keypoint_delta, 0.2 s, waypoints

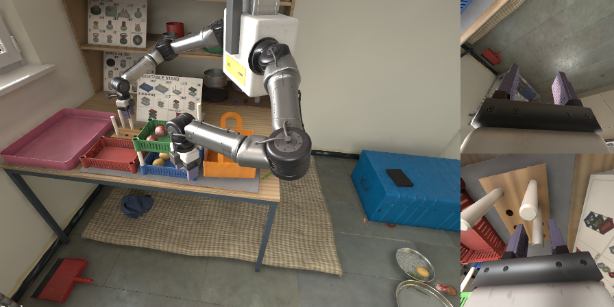R -559 682 1161, 0 100 0, 12 0 99, 38. L -131 554 580, 0 100 0, 68 0 -74, 61. Base. Camera 813, 2 63 77, 100 -4 0

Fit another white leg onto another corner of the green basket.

R500505500500500500500500500 L500500500 B500500500
